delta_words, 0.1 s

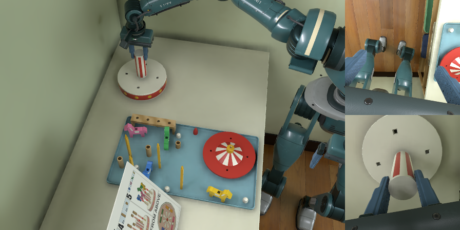R -132 935 939, 0 100 3, -98 0 20, 39. L 419 810 392, 0 100 0, -91 0 40, 110. Base. Camera 1870, -1 82 58, 100 1 0

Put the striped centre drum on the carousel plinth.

R right 1 near 1 cw 24 tipleft 1 close 10 L right 1 B500500500
